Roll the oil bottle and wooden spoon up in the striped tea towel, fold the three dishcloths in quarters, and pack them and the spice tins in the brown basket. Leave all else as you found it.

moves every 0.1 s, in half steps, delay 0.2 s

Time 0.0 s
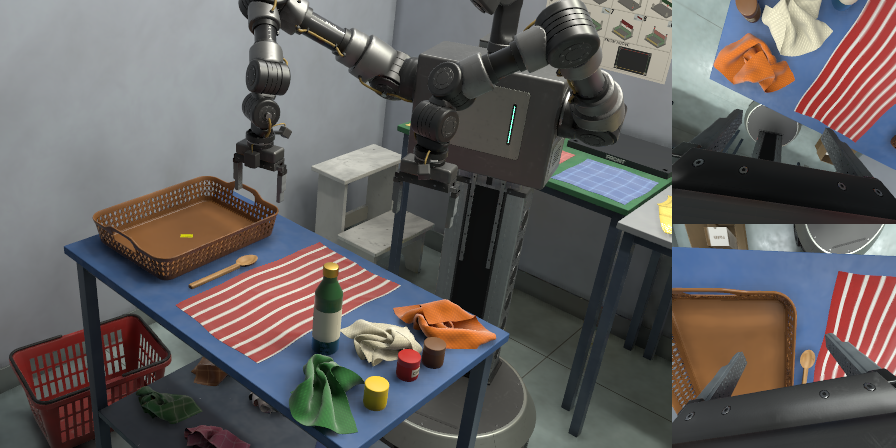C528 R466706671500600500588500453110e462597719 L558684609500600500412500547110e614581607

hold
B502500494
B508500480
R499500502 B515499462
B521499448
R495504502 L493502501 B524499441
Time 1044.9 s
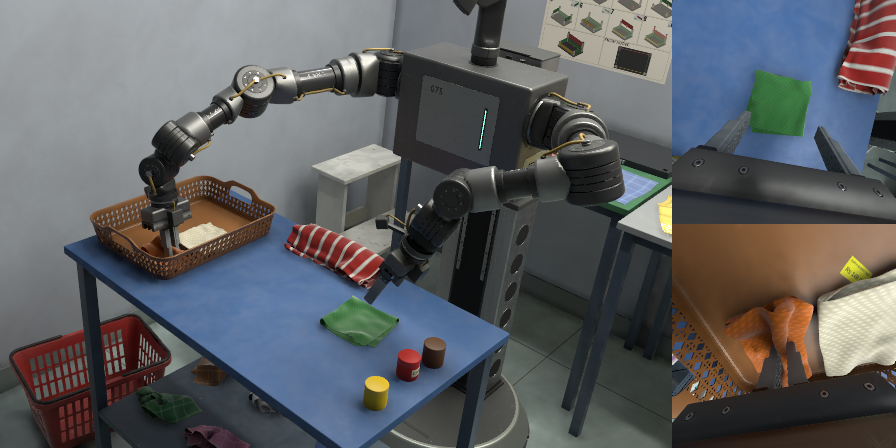C528 R418736642513598488566500575010e458646687 L538714582463590524561504579090e618626549

R499502502
R501504503
hold
R500504500
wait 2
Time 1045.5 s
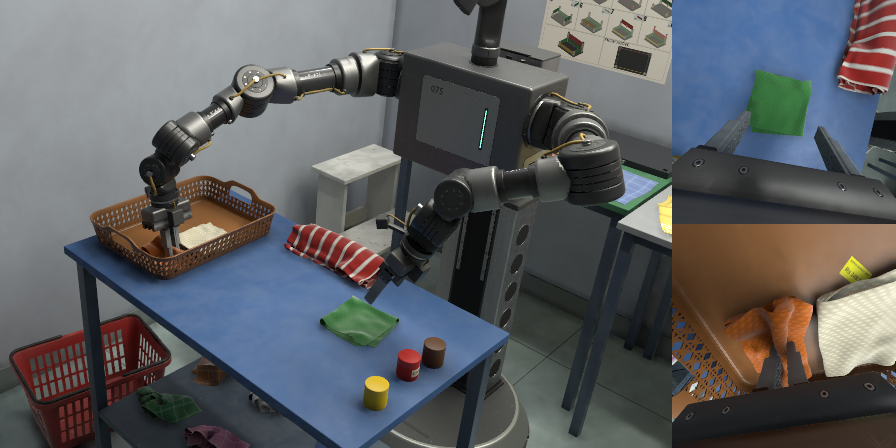C528 R418736642513598488566501575010e458646687 L538714582463590524561504579090e618626549

R500504500500500500510
R500504500500500500508
hold
hold
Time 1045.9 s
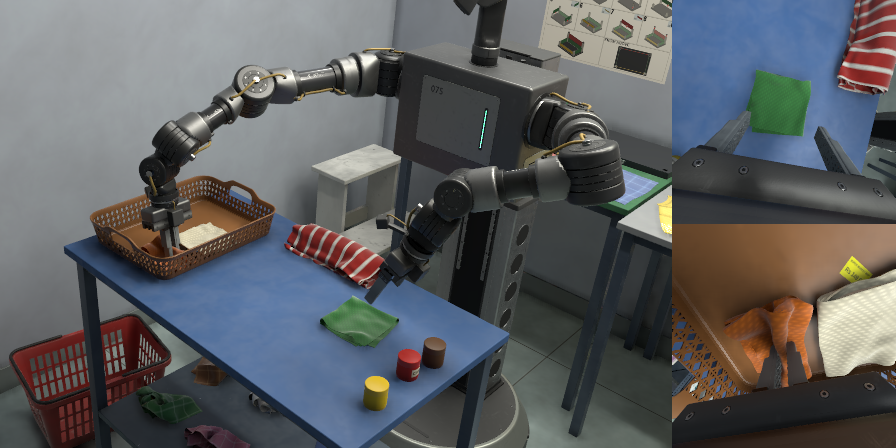C528 R418736642513598488566501575014e458646687 L538714582463590524561504579090e618626549

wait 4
R500506500
hold
hold
R500506500500500500512
hold
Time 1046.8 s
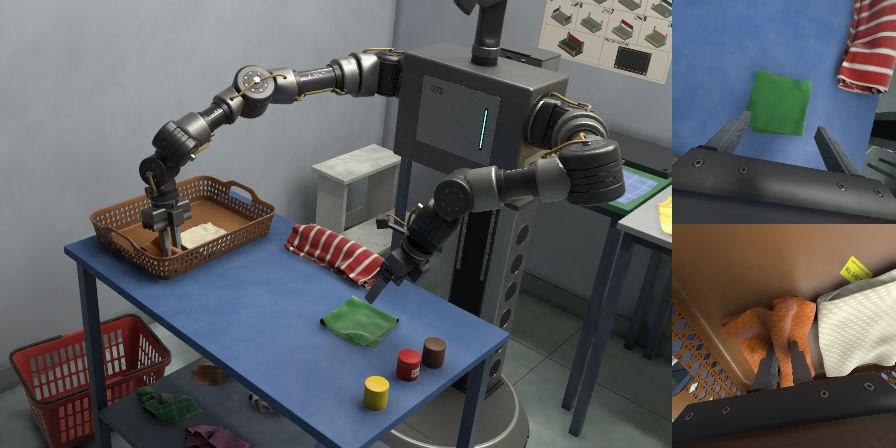C528 R418736642513598488566501575018e458646687 L538714582463590524561504579090e618626549

hold
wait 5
R499506502500500500513
hold
hold
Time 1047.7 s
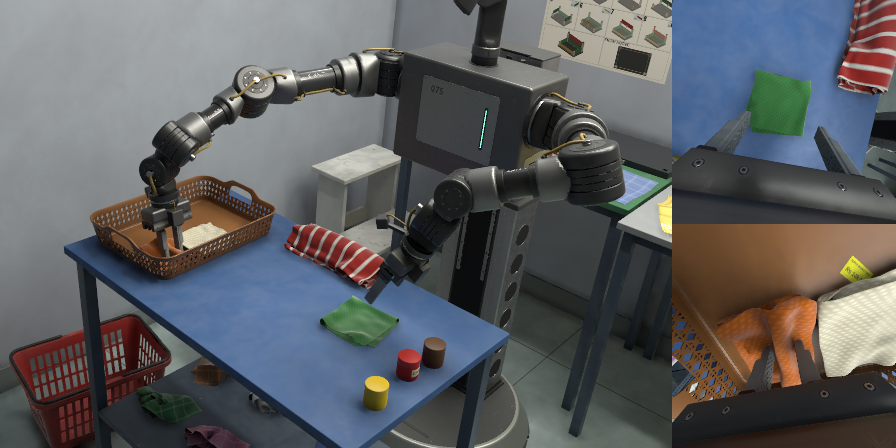C528 R418736642512598488566501575030e458646687 L538714582463590524561504579090e618626549

hold
R502508501
hold
R500506500
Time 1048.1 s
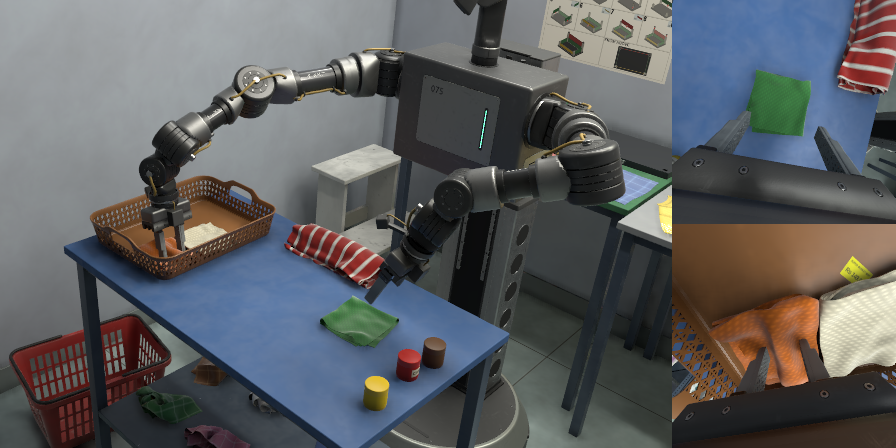C528 R417736642512598488566501575042e458646687 L538714582463590524561504579090e618626549

hold
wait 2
R500506500500498500514
hold
hold
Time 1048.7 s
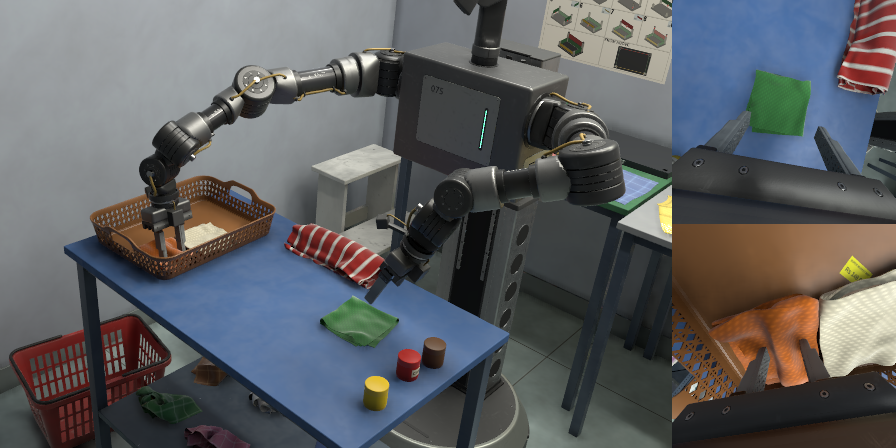C528 R418736642512599488566501575042e459646687 L538714582463590524561504579090e618626549

hold
hold
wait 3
R500508500498500499512
hold
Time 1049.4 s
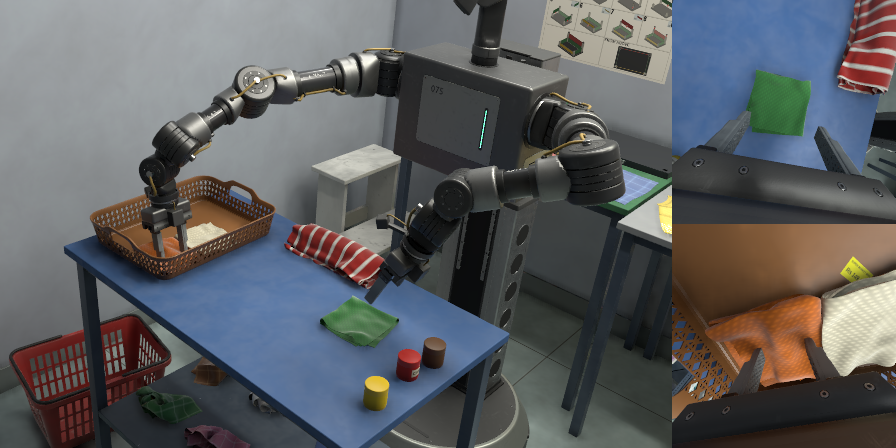C528 R418736642513599488566501575056e459646687 L538714582463590524561504579090e618626549

R501506503
hold
hold
hold
